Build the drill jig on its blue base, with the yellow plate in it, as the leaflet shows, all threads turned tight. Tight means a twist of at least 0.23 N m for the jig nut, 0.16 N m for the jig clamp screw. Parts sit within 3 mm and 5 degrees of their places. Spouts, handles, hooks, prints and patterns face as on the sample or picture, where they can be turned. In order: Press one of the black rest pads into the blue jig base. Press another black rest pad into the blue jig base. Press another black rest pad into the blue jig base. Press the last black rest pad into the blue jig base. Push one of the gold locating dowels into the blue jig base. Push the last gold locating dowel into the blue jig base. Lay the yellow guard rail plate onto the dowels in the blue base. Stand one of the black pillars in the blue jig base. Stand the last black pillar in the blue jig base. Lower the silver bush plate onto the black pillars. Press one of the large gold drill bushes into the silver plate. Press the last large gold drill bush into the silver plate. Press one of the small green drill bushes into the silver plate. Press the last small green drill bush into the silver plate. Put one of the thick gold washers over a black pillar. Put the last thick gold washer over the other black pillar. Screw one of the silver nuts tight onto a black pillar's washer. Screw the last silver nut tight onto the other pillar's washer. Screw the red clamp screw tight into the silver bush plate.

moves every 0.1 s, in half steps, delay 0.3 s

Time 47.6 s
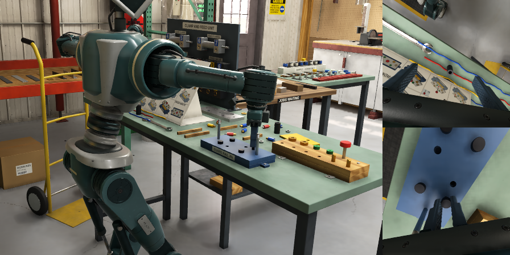C516 R557612601500600500523500597018e547547527 L440582720500600500419500558110e367545723

R500510500500500502510
R500510500500500500508
hold
hold
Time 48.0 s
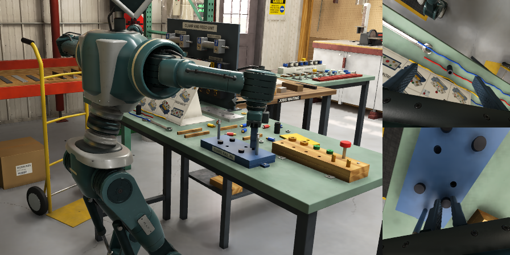C516 R557613601500600500523500597018e547547527 L440582720500600500419500558110e367545722

hold
R500492500
R500482500
R500476500
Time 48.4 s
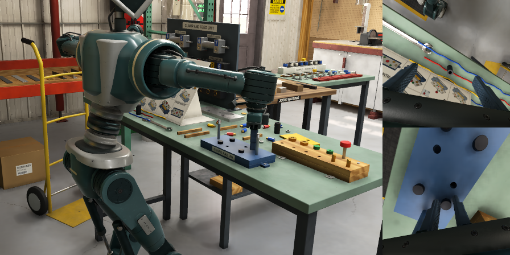C516 R557614601500600500523500597026e547547527 L440582720500600500419500558110e367545723

R500478500500500502500
hold
R502496500
hold
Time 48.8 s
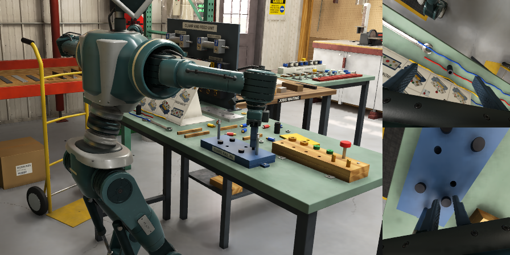C516 R557611601500600500523500597026e547547527 L440582720500600500419500558110e367545723

R500500500500500500481
hold
hold
hold
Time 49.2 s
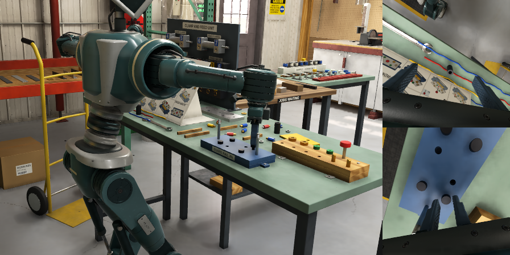C516 R557609601499600500523500597026e547546527 L440582720500600500419500558110e367545723

hold
hold
R500502500
R500508500
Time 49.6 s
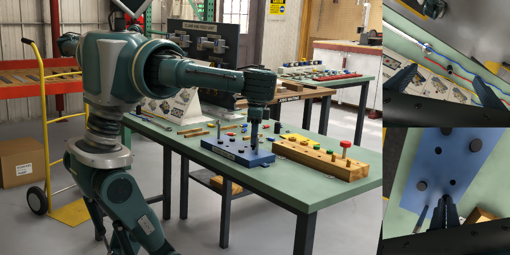C516 R557609601499600500523500597004e547546527 L440582720500600500419500558110e367545723

R500516500
R500524500
R500532500
R500538498
R500542498
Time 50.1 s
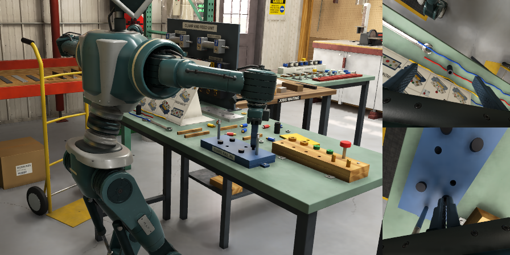C516 R557611601500600500523500597004e547547527 L440582720500600500419500558110e367545723

R500540498
R500538500
hold
hold
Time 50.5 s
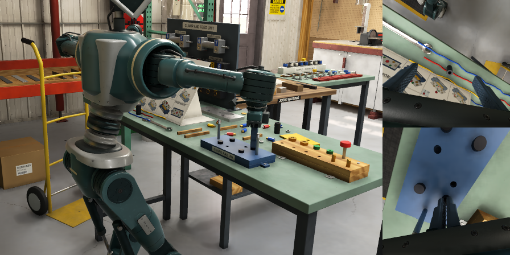C516 R557613601500600501523499597004e547547527 L440582720500600500419500558110e367544722

R500542500
R500544500
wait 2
R506504501500500500500
L506500501
hold
R498504500500500500500
